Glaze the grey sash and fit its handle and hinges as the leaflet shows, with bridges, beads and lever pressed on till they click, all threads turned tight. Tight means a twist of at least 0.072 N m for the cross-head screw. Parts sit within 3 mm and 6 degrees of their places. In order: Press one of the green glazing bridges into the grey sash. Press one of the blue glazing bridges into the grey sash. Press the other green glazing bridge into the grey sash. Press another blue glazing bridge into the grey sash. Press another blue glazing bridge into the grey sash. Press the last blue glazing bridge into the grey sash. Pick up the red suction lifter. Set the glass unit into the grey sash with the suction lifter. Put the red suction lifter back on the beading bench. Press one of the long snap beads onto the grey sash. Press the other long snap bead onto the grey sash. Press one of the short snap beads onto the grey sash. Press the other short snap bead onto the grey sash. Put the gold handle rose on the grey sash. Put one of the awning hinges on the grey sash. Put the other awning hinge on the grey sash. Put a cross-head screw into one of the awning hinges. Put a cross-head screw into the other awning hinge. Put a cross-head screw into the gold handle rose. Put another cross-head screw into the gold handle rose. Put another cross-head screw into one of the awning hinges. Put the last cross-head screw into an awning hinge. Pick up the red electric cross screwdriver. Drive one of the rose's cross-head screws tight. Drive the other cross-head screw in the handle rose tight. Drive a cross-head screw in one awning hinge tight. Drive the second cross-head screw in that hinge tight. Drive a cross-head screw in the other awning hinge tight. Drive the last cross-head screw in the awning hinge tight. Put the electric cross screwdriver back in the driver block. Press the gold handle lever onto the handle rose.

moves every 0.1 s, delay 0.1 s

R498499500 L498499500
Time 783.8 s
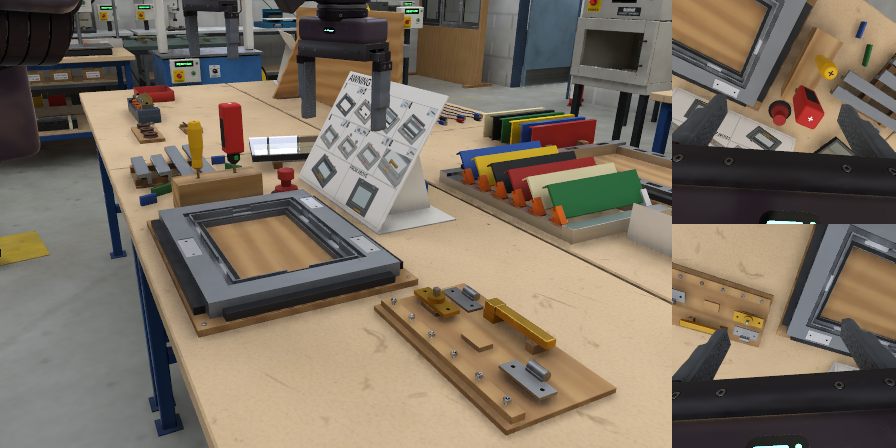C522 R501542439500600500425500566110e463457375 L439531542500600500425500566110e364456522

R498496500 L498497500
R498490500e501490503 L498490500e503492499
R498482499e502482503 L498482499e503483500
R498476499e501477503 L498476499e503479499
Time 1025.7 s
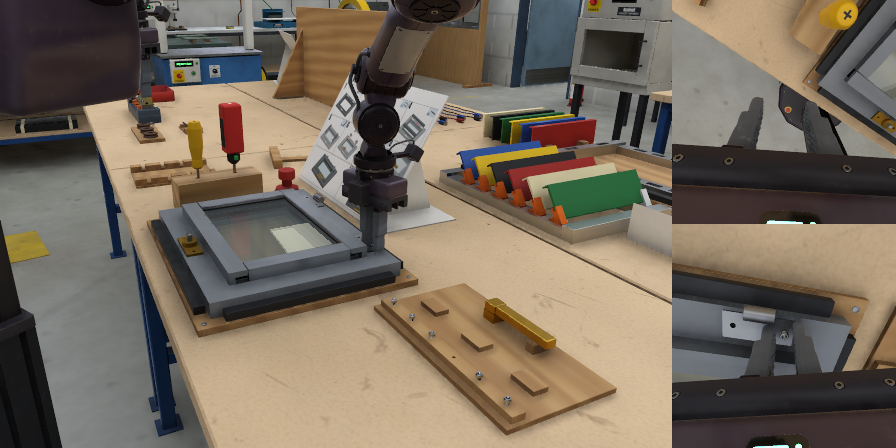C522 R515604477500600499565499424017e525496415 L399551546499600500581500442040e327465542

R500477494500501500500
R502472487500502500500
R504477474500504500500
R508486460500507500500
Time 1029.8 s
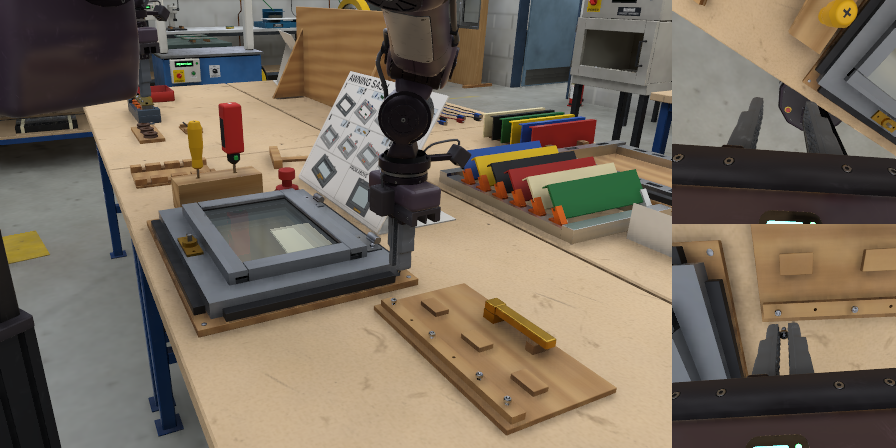C522 R521593439500600500547500412008e512491371 L399550546500600500581501442040e327465543

R478493560500495500500
R477493560500496500500
R476494559500496500500e516497567
R477496559501496500500
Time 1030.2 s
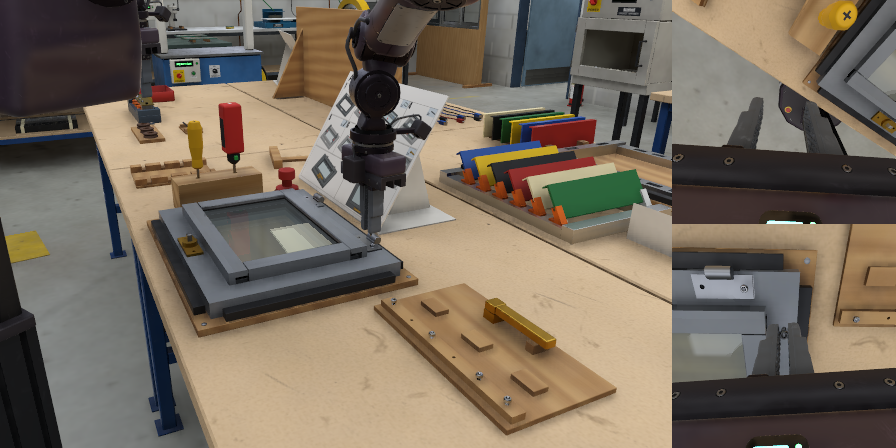C522 R512590467500600499553499415008e524492397 L399551546499600500581501442040e327465543

R478498560501496499500
R477501560501496500500
R478503561501496500500
R478504560500496500500
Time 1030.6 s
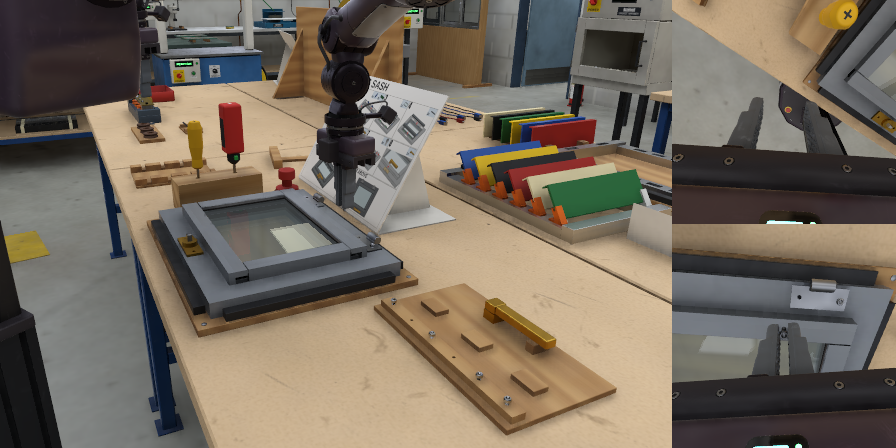C522 R502590494500600500558500419008e525492426 L399550546499600500581501442040e327465542

R478506558500496500500e477504561
R478506558501496499500
R481505552501496499500
R484505541501496500500
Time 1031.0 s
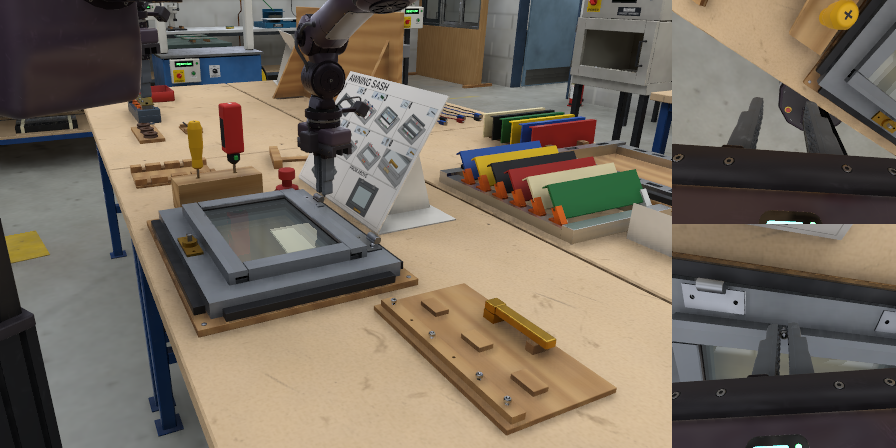C522 R492593520500600499563499422008e515495453 L399551546500600500581500442040e327466542

R490508527
R495513513
R499511503
hold
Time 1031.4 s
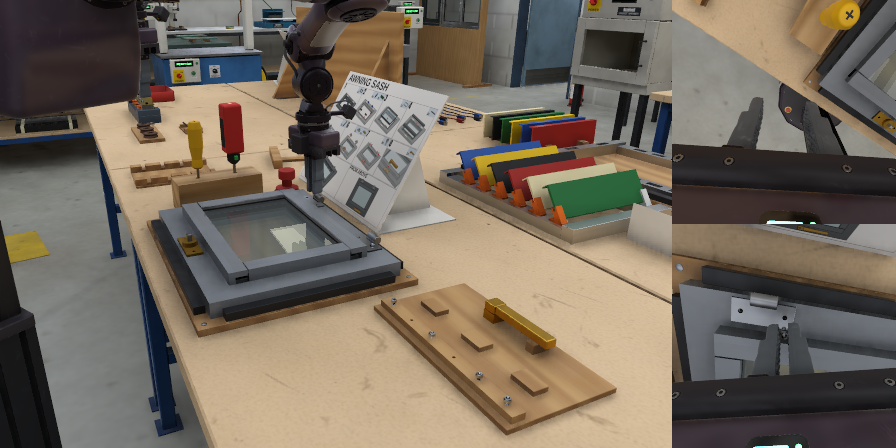C522 R488598531500600500565500424008e505498465 L398551546500600500581500442040e327466542

R501500498
hold
hold
hold
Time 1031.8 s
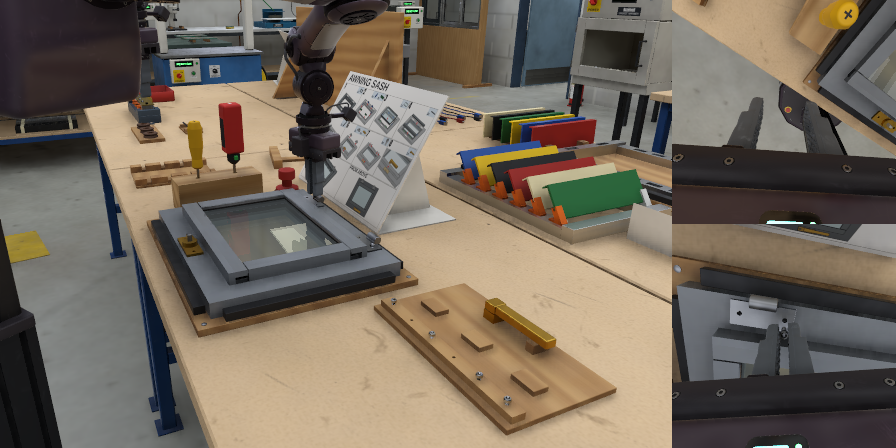C522 R488598531500600500565500424008e505499465 L398550546500600500581500442040e327466542

hold
R501499497
hold
hold
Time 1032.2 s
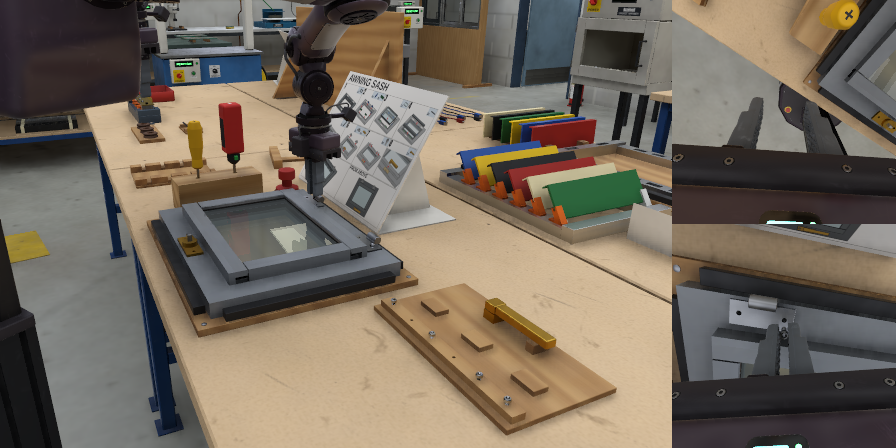C522 R488598531500600500565500424008e505499465 L398551546500600500581500442040e327466542

hold
R500500499
R501502499
R502504500
R502504500
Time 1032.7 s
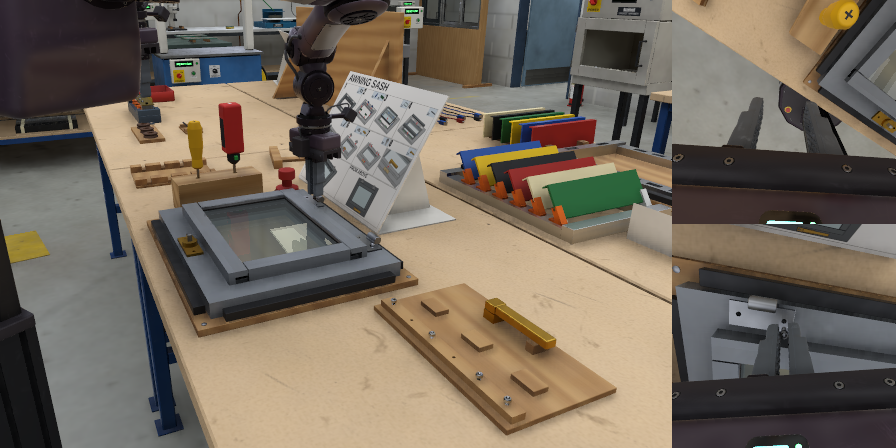C522 R489599531500600500565500424008e505499465 L398551546500600500581500442040e327466542

R500504499
R500505498
R500505498
R500504498
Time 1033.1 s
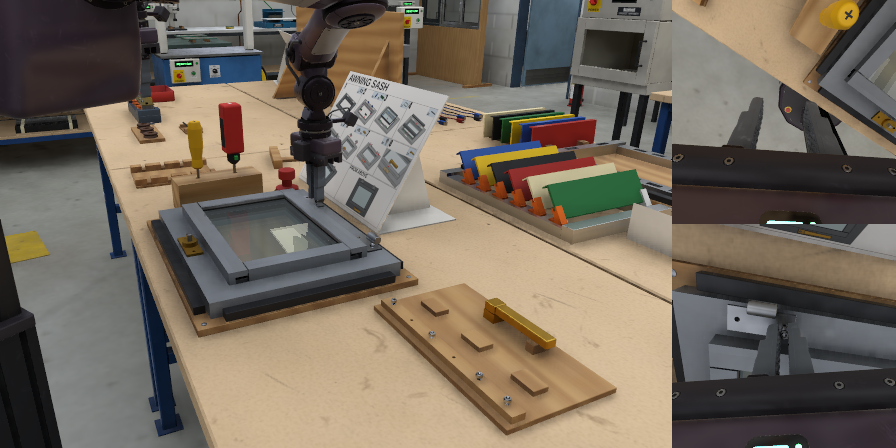C522 R489601531500600500565500424008e504500466 L398551546500600500581500442040e327466542

R500505498
R500505498
R500504498
R500502499
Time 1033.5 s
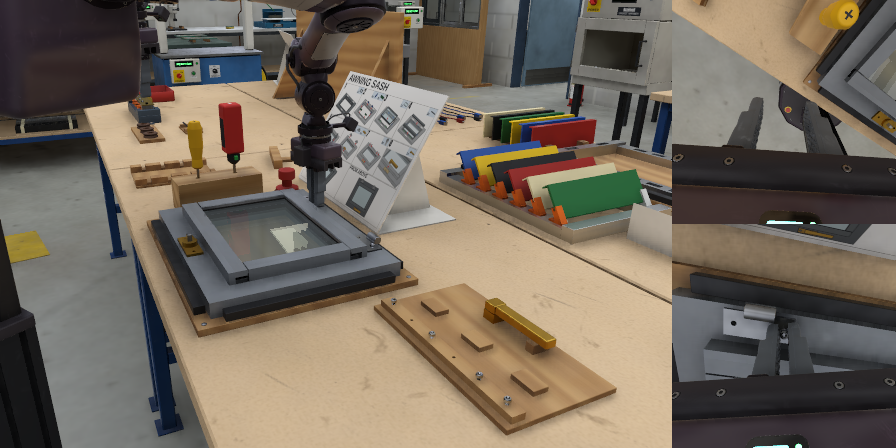C522 R489604531500600500565500424008e504502466 L398551546500600500581500442040e327466542

R500499498
hold
hold
hold
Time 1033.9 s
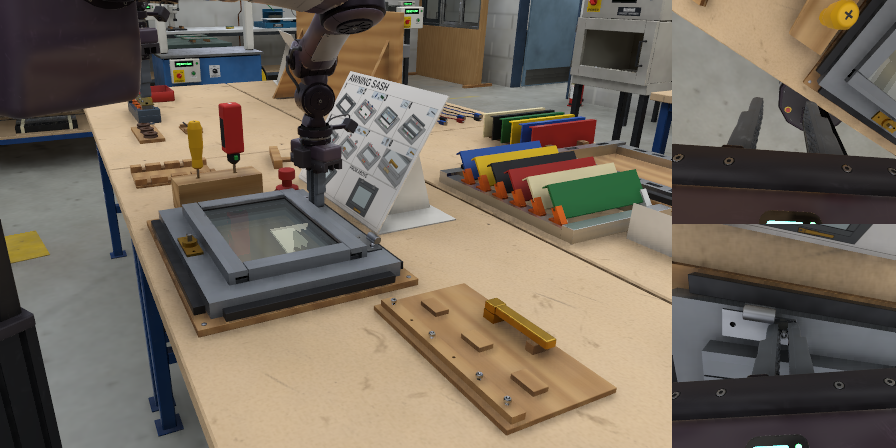C522 R489604531500600500565500424008e504502466 L398551546500600500581500442040e327466542

hold
R500499499
R500499499500500500510
R500499499500500500509
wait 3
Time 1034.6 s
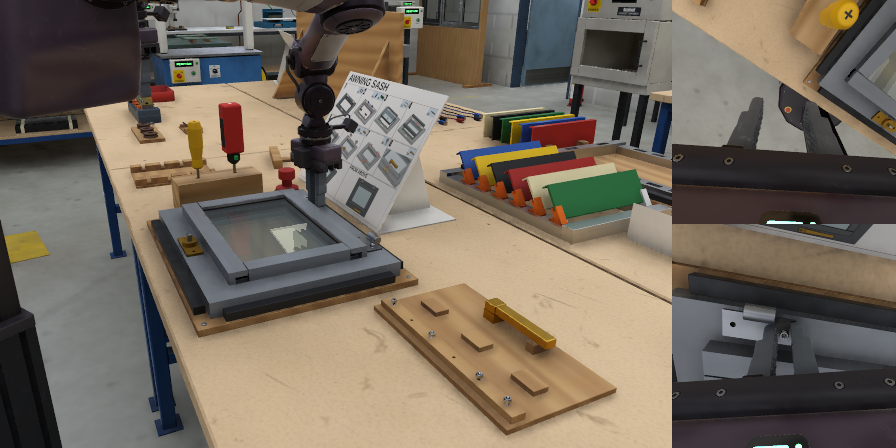C522 R489604531500600500565500424018e503502466 L398550546500600500581500442040e327466542

hold
hold
R500493498
R501484498
R502477494
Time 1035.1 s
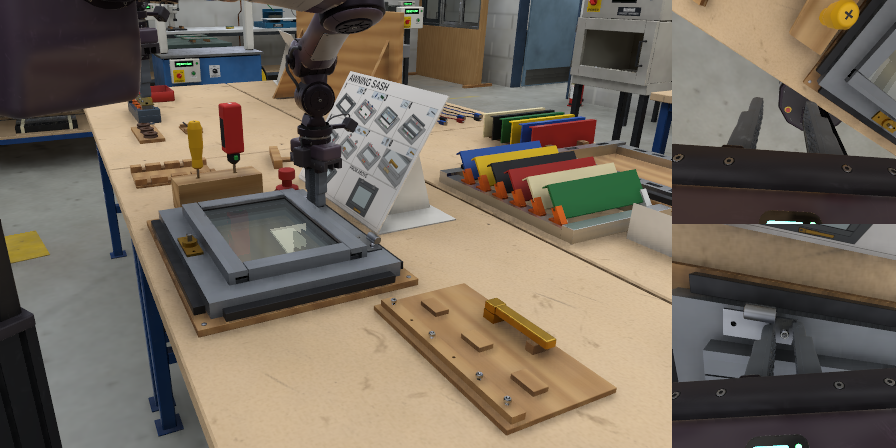C522 R489603531500600500565500424017e504501466 L398551546500600500581500442040e327466542

R504473487500499501500
R509477475500498501500
R514487461500497500500
R519493450500497500500
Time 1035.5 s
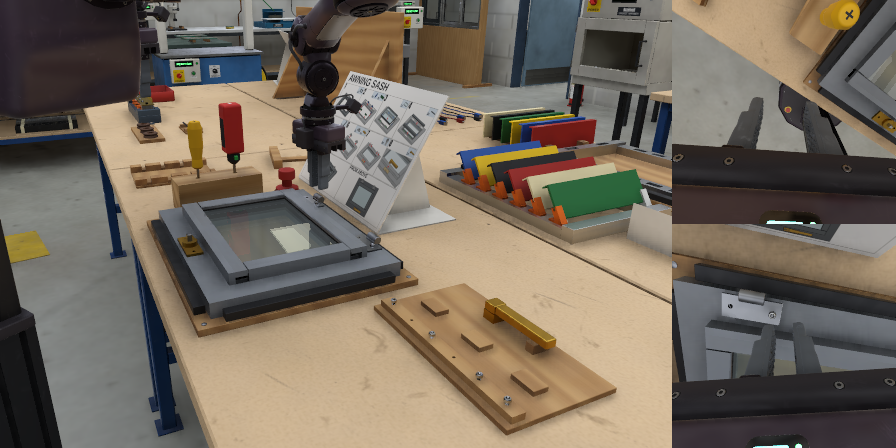C522 R491593526500600500566500425017e510496460 L398551546500600500581500442040e327466542

R522494443500497500500
R522493440500497500500
R522493439499497500500e517491445 Le502499501
R522494439499497500500e512492443
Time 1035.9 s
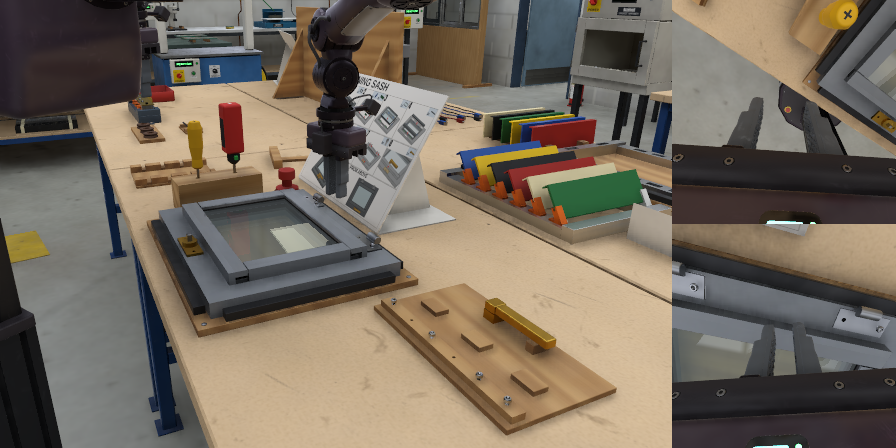C522 R500590502500600501570500428017e522493437 L399550546500600500581500442040e327466542

R522495440500497501500e508496440
R522497441500497501500e502498439
R522498441499497500500e495500440
R522499440499497500500e489502440
